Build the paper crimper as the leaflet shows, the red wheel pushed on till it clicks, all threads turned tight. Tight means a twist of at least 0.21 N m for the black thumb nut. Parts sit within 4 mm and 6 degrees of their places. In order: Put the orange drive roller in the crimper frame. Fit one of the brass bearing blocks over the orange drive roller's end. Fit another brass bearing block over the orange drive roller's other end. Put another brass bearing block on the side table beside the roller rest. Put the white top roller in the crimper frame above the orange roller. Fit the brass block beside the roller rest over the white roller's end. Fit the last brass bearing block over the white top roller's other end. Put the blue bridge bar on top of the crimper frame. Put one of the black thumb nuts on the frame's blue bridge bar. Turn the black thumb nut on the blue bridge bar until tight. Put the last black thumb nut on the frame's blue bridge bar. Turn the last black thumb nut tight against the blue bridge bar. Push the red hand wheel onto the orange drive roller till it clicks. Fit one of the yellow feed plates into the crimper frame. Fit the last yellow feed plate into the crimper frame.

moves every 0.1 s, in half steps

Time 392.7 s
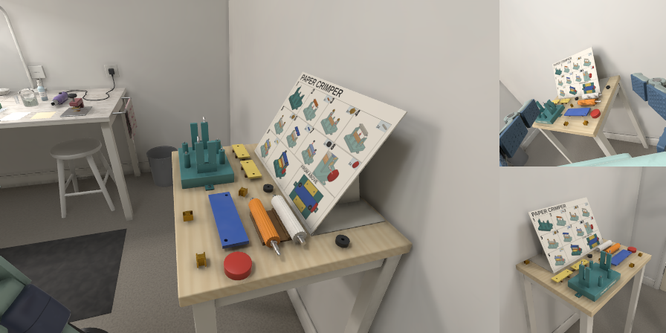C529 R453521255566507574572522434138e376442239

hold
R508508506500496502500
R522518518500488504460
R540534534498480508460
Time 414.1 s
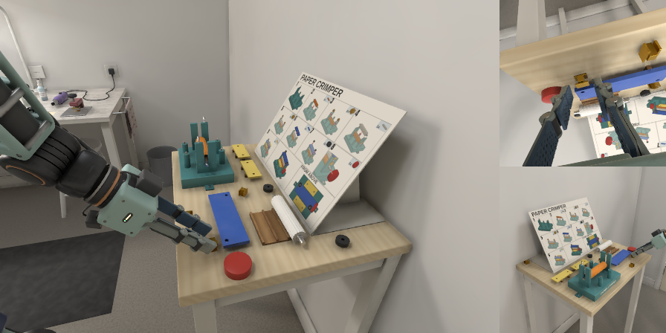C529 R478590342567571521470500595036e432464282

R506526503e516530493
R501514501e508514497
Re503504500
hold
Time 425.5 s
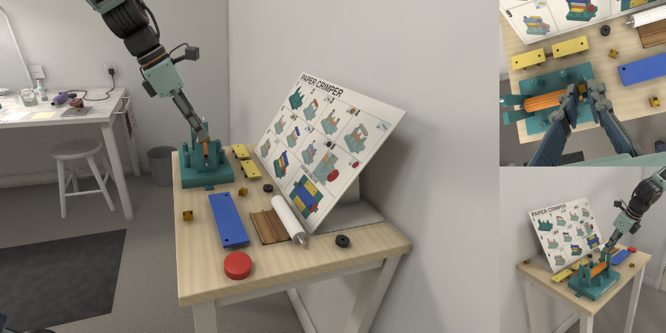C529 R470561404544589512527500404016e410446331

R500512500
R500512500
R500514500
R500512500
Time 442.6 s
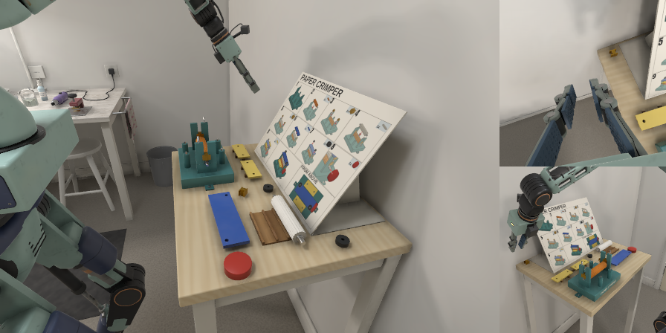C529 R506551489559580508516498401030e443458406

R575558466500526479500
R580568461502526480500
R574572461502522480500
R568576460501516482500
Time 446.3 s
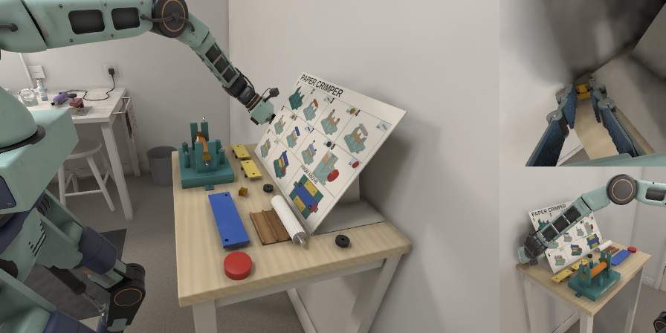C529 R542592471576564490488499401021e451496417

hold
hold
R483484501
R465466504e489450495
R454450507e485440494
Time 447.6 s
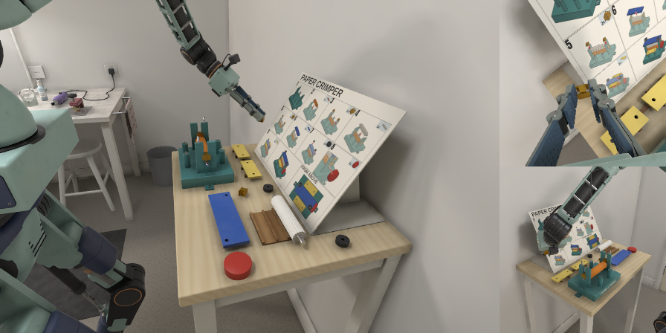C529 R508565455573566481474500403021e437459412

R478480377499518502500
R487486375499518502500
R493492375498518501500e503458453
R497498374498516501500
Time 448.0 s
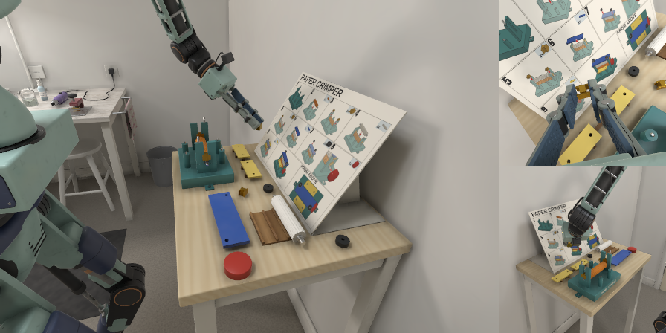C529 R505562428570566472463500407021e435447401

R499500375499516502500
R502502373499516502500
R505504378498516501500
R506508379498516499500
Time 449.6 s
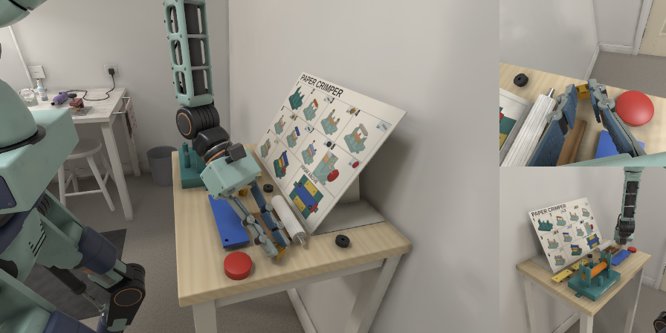C529 R512590338554564446430499429021e462457381

R500526500500502500500
R499510502
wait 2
R500500500500500500500
hold
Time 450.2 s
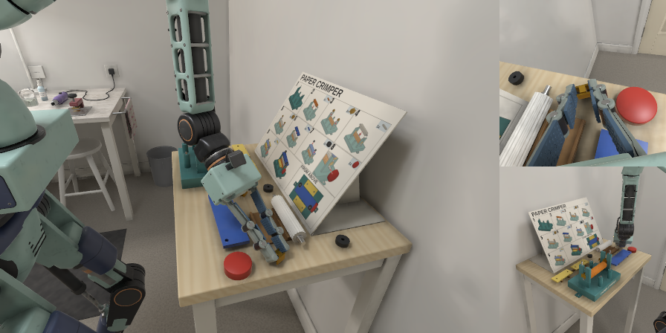C529 R512592338554564445429499429021e464460382

hold
hold
R500500500500500500511
hold
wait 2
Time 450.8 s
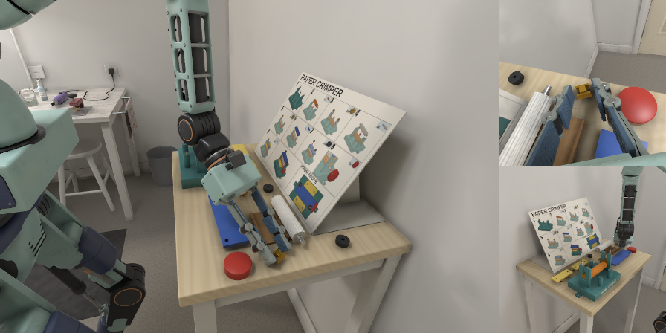C529 R512592338554564445429499429032e464460382

R500492500
R500472500
R502452509503504503500
R508440529510516507500
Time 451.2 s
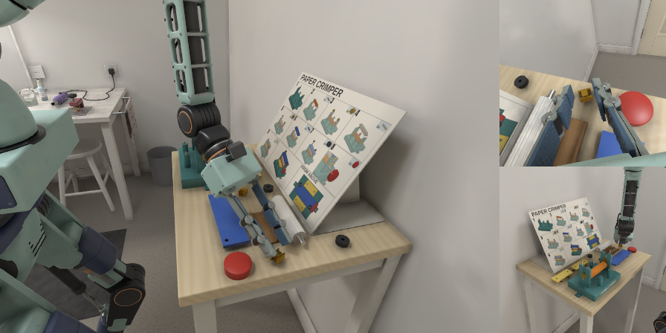C529 R512586338553565445428499430032e460454380

R518442553518528509508e460440474
R526460574522536511500e483464466
R530478584521540513500e508496471
R528496588521542514500
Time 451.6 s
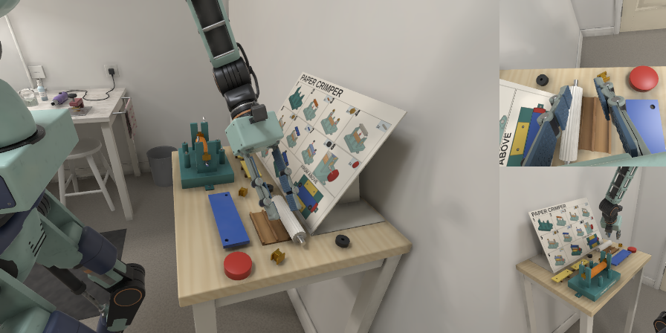C529 R517577353533576445413502451040e456446375

R522512573517538513500
R516526546514530510500
R508528521509520505500
R503516505504510501500
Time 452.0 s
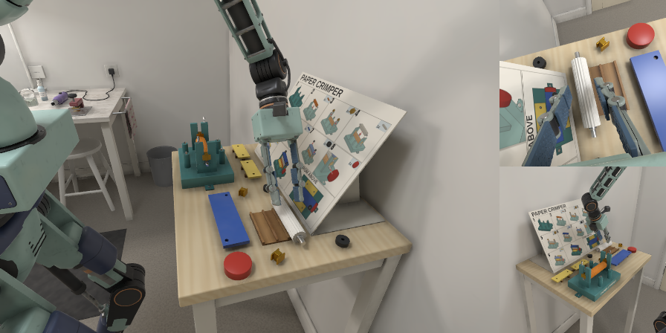C529 R521581365514584447404499472040e463454373

R500504500
hold
hold
R503522490
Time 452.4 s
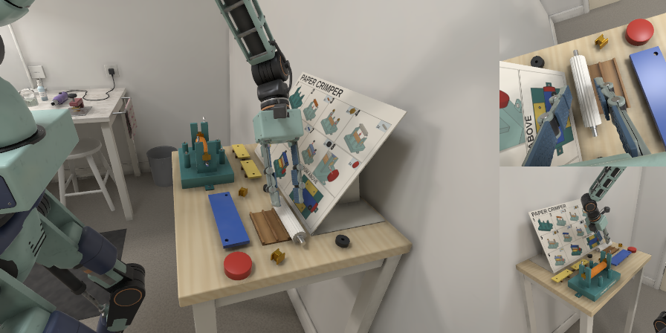C529 R521581365513584447404499473040e464455373

R505542483
R504542487
R501528496
R500514500
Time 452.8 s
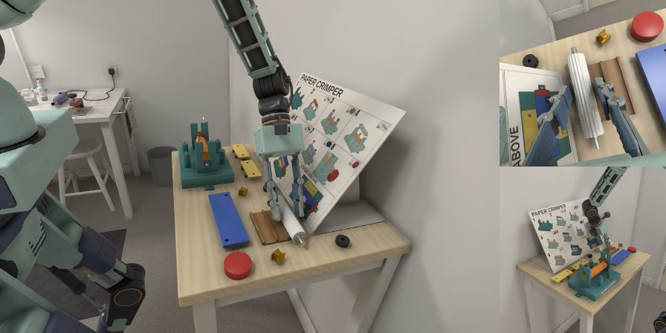C529 R522589362513584447404499474040e467460374

hold
hold
R498500499500500500484
hold
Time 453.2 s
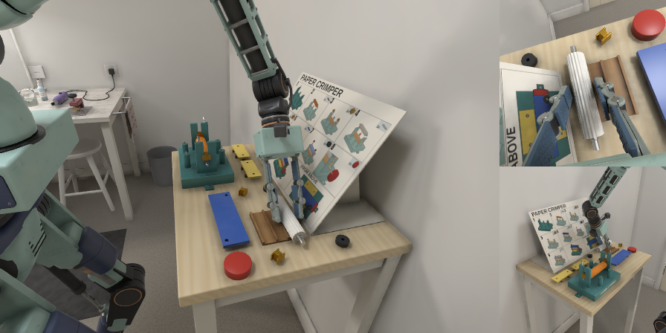C529 R522590362513584447404499473038e467460374

hold
hold
hold
R500500500500500500493
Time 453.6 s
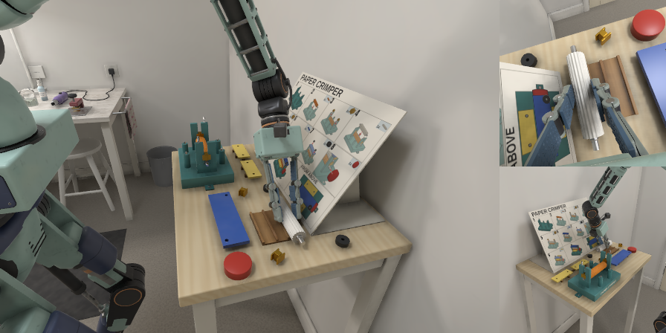C529 R522590362513584447404499473030e467460374

hold
R500500500500500500504
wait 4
R499474502506510495500
R499450504514524489500
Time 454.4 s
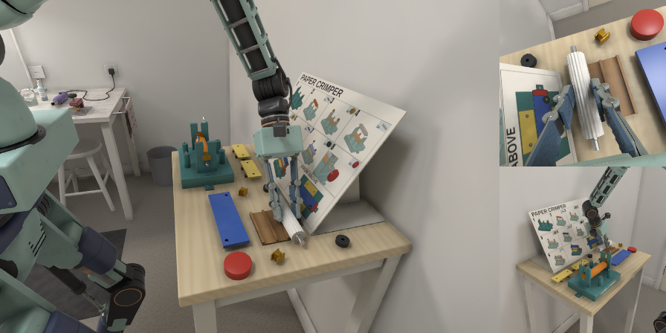C529 R521588362513584448403500476029e466459373

R492436512527548479500
R483434522537570473500
R478440531539582474500
R475448536540588478500
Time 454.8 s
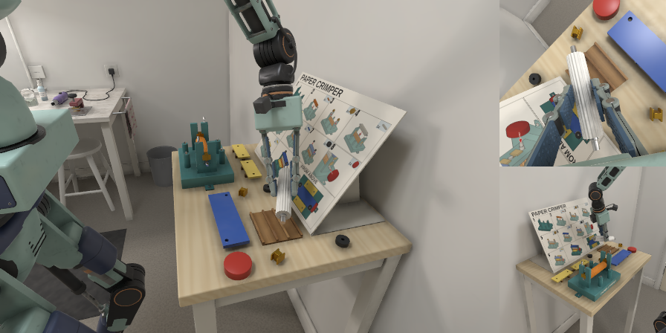C529 R518574367509593465405518526029e458445365

R470458539540590485500
R469462541539592488500
R468464545537594494500
R465468548535592502500
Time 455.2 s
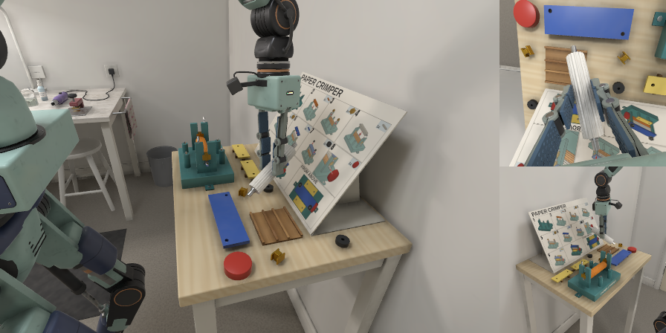C529 R512566376502600490448509585029e450437359

R463470548533592508500
R460472551531594513500
R458474552530594519500
R457476554528592525500
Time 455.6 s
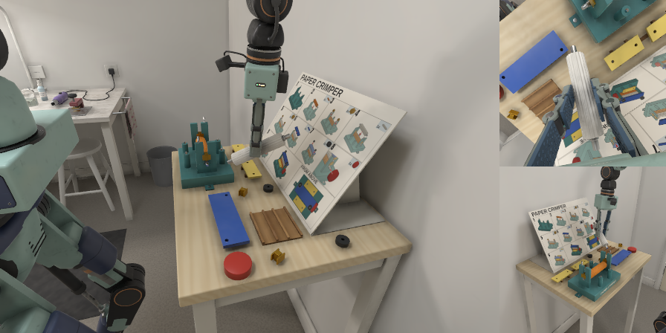C529 R503560387495599515517486598029e444432355

R452478557526590531500
R447480559527590537500
R440482568525588543500
R432484574522582544500
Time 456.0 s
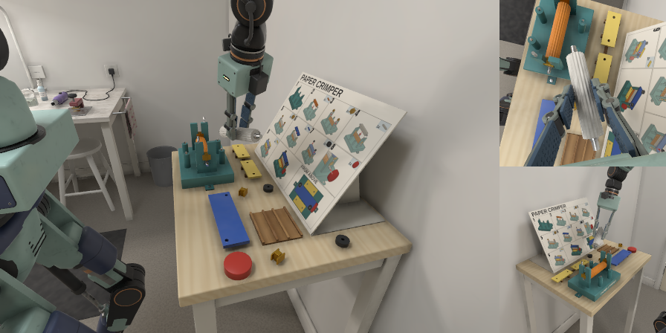C529 R492555400489591540578484560029e440430353

R422492579518564539500
R414500581512544531500
R416510571505524518500
R427518558
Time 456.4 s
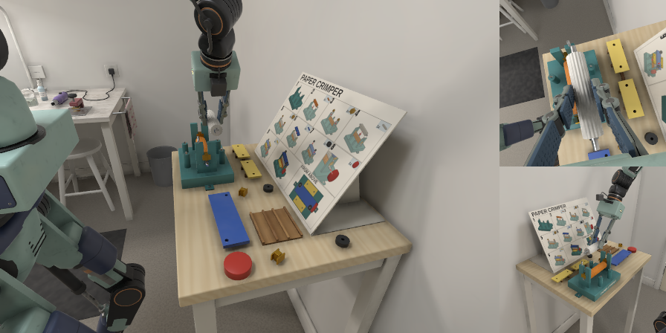C529 R474555417486584552596500526029e436427356

R453526532
R477528514502498501500
R493518504
hold
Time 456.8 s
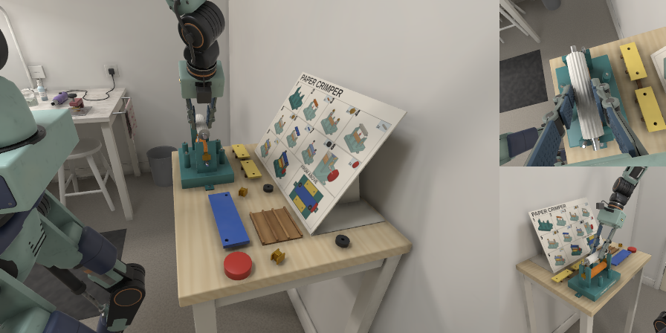C529 R467560421485584553596500526029e438429357

hold
hold
R501504498
R500508500e510506493
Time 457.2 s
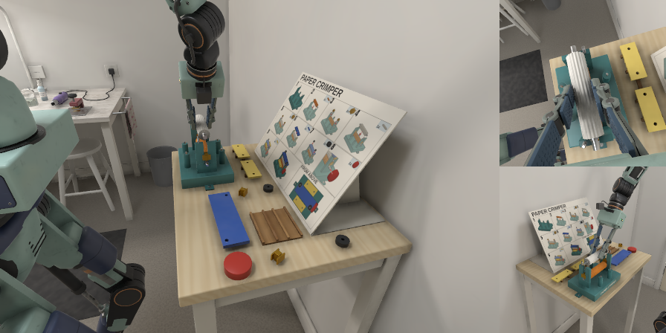C529 R467561421485584553596500527029e438429357

R500514500
R501520498
R498528499
R500532500
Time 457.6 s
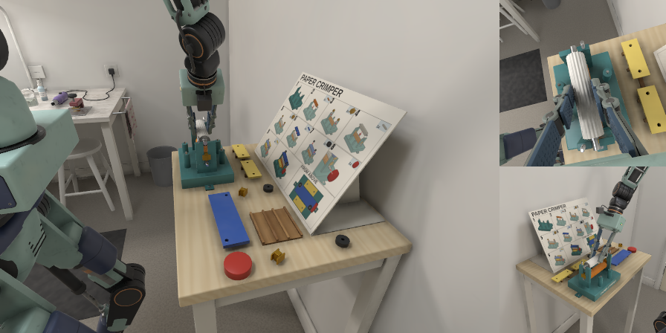C529 R467566421485584553596500527029e443431356

R500526500
R501520498
R500514500
R500508500
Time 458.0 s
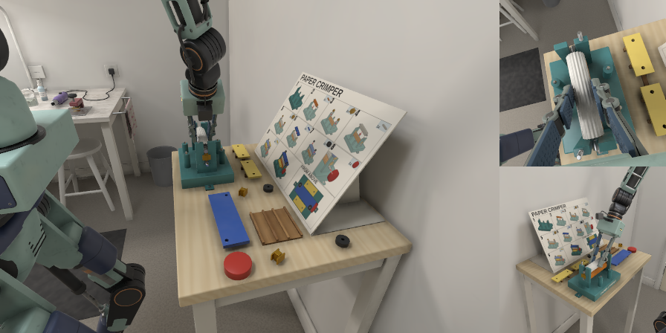C529 R467571421485584553596500527029e447435356

hold
hold
hold
R500502500500500500512
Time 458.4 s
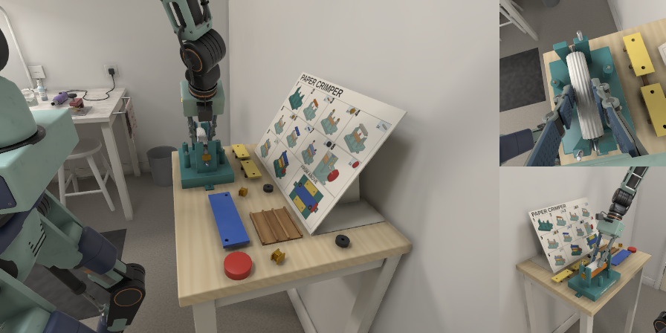C529 R467571421485584553596500527029e448435356

hold
hold
hold
R500486500
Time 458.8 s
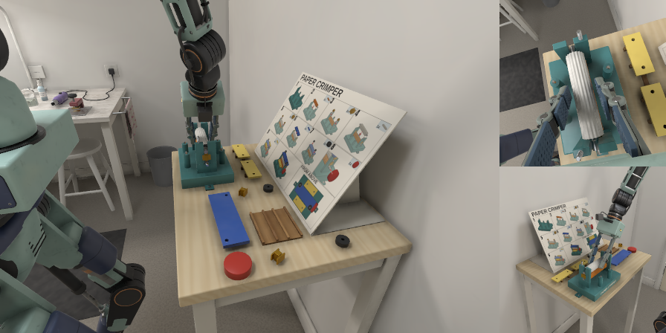C529 R467571421485584553596500527042e448435356

R500462500
R508444486493506504500
R521436463483516509500
R538446434475526514500
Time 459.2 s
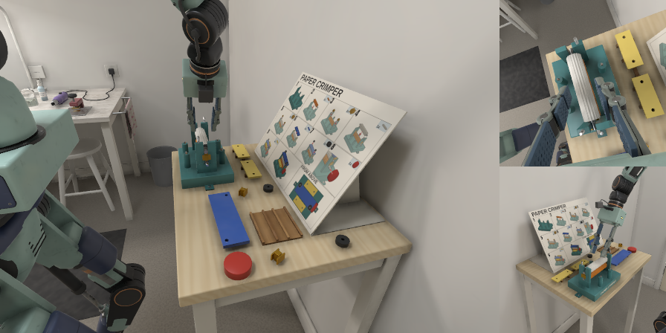C529 R470559416486587547598506518042e437428358

R552468407472530517500
R563488393470532516492
R566500390471532514500
R567508386472532510500
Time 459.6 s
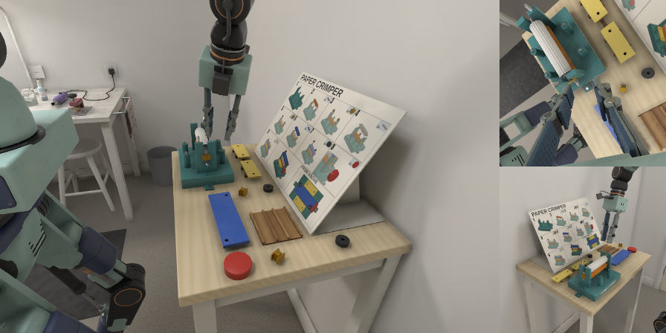C529 R484556393485594531598518492034e434427358

R564514388472532509500
R564520388471532508500
R564524388471532506500
R563530391472532502500
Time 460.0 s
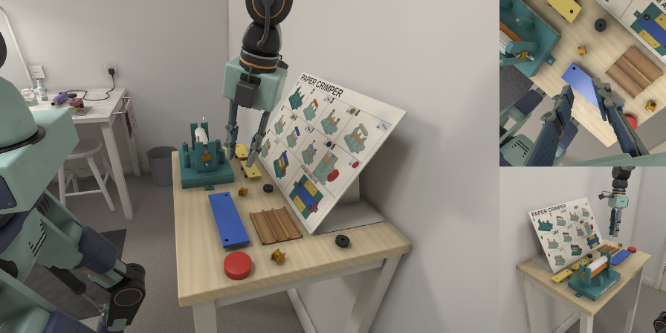C529 R498560369485598515592519465034e442432359

R561536391470532502500
R561544393471532500500
R560552397471532498500
R550558408474530496500
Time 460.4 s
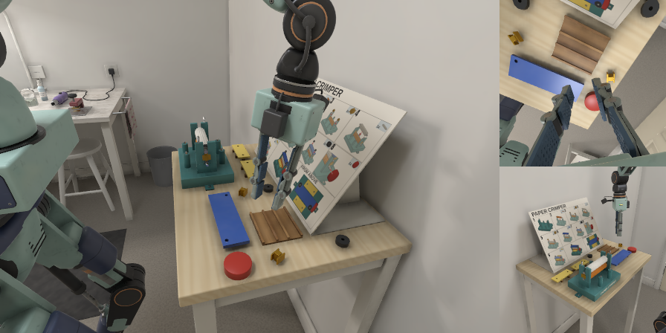C529 R511570346486599499580510441034e454441361

R540566426476528497500
R527562452480522496500
R514554473487514496500
R505536489493508496500
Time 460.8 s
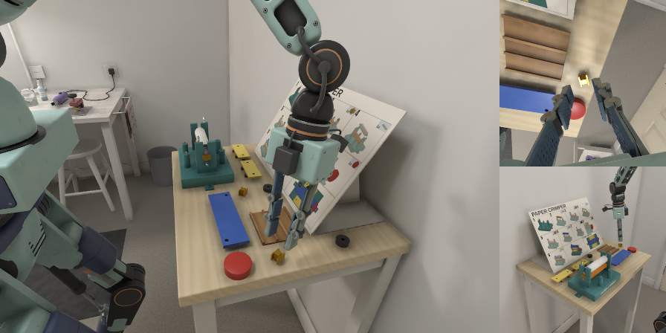C529 R515583337487598489571502429034e464452364

hold
hold
hold
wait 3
R502502501
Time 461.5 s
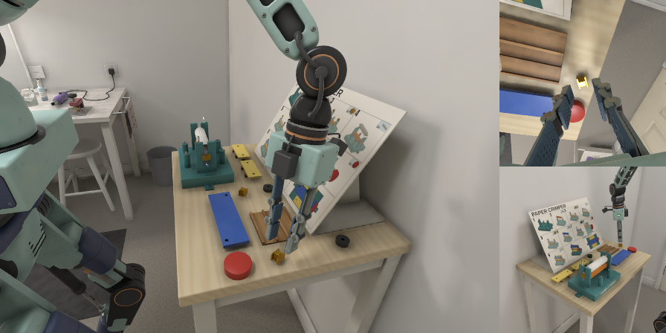C529 R516583337488599488570500429034e465453365

hold
hold
hold
R497490503505482506500
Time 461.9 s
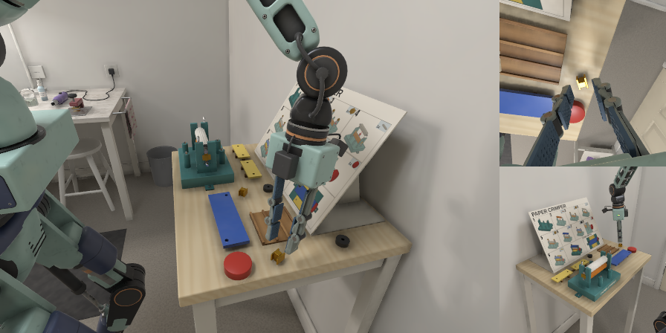C529 R516583337487598488572501430034e465453365

R495482509511460512500e498488466
R491480516521442514500e500488452
R487482521528426517489
R487486530533418516500
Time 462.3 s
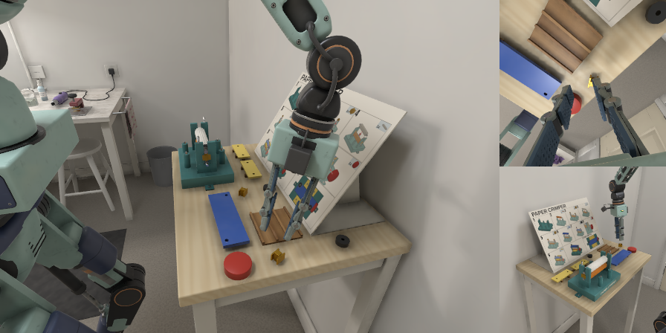C529 R514579341480598497595519473031e464451356

R485492531535416516500
R482496532538414513500
R482498532541416510500
R484500533544418507500
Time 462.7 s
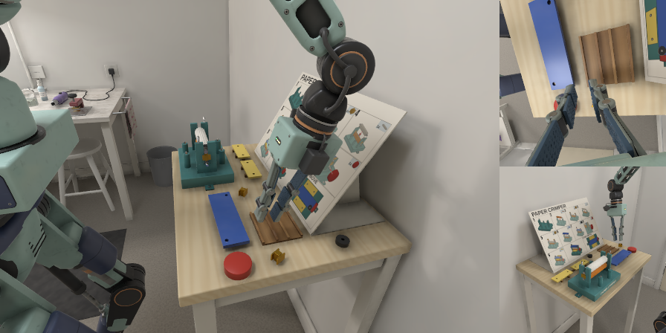C529 R510578348469595509588525541023e466453346

R485506531543420504500
R484510527541426502500
R486512521537440501500
R490514514531454501500
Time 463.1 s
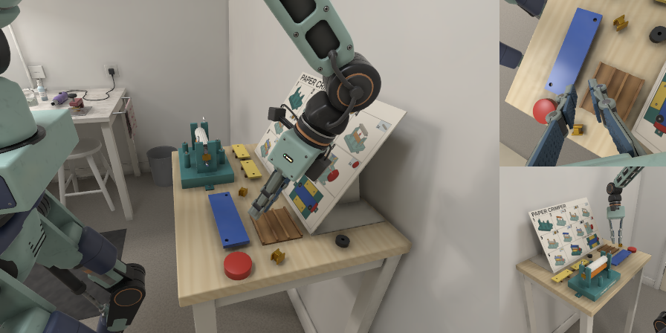C529 R507580354461590519554506584023e469457338

R496512507521468500500
R497508503511484499500
hold
hold
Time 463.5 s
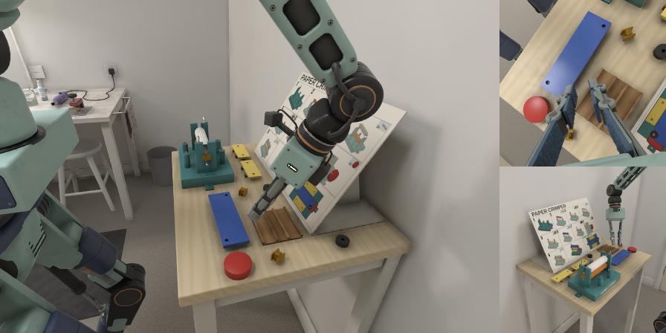C529 R506581354459589521544500590023e470460335

hold
R503492497489516501500
R504484493477536501500
R508482486466554501500
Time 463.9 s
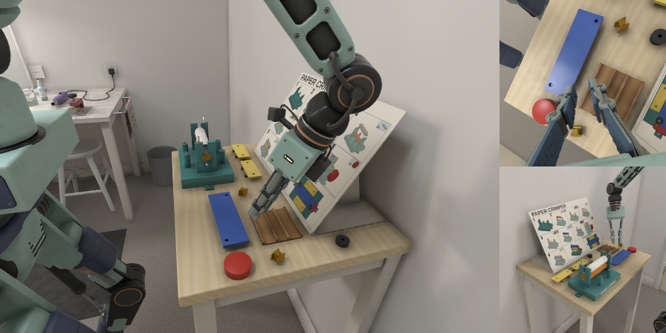C529 R507579353462591517560510579023e469458337

R513484477459568498511
R517488472457576498500e483472537
R517492470457580496500
R518498466459584492500
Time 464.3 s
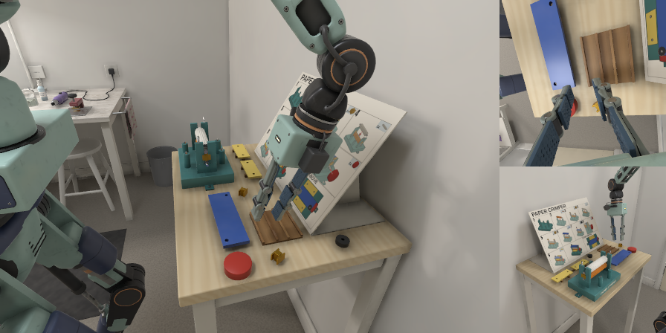C529 R511577347471596507593526526034e466452346

R518500468459584490500
R518502468462584487500
R517508470465582484500
R514510473470576483500
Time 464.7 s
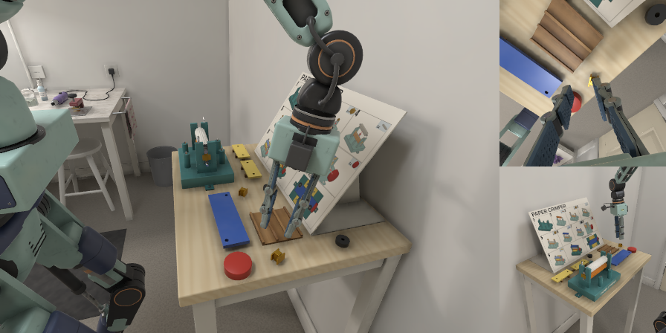C529 R514578340482598494590514459034e464450356

R510512480475566484500
R508514486483550489500
R505514491488534490500
R501508496493518494500
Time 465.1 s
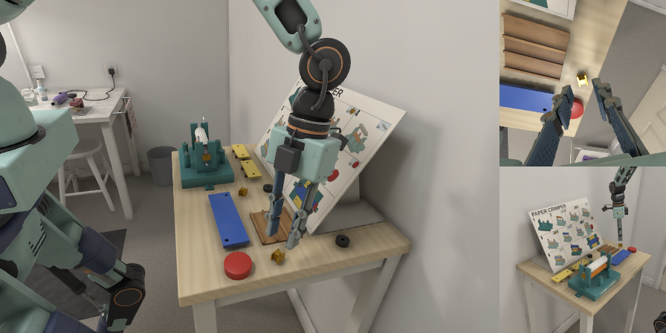C529 R516581337487598488572501430034e464452364

hold
hold
hold
R494482515495494503500
R485466535490490507489
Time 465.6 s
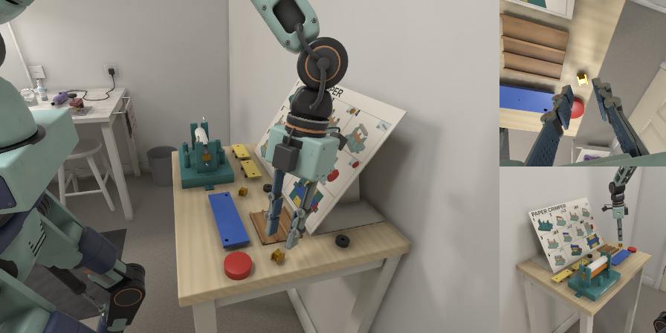C529 R515580338487598486572500431034e463451366

R474470567483486514500
R463484589478482517500
R460504593478482517500
R464518579481484515500
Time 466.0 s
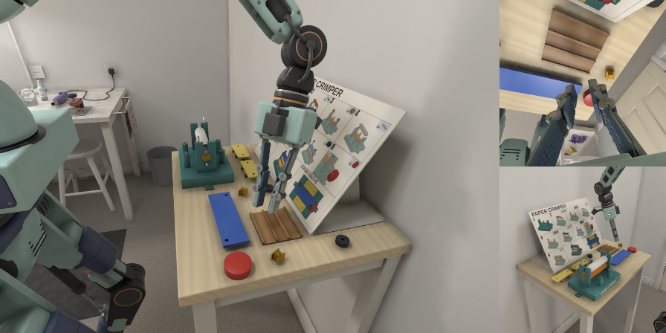C529 R508576355480593471580499440023e457452382

R475530551485488514500e503536547
R484532525491492510500
R491520508
hold
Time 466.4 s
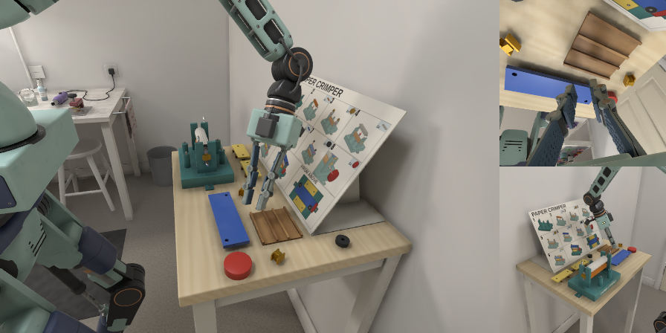C529 R504582362475589461584500446023e458459390

R500500500
hold
R502498499
R508482486505504497500
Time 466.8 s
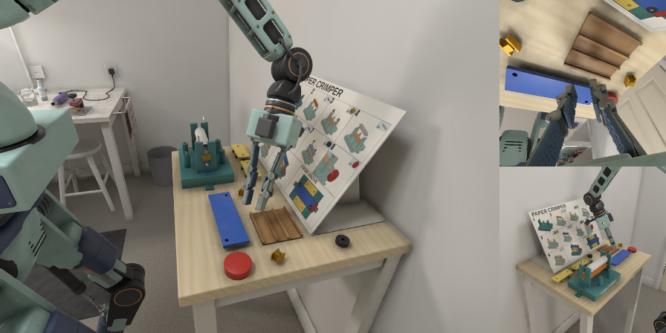C529 R504582362475589462584500446023e458458389

R516468467511510491511
R529472436517516484500
R541486412520520483500
R542506408521520485500
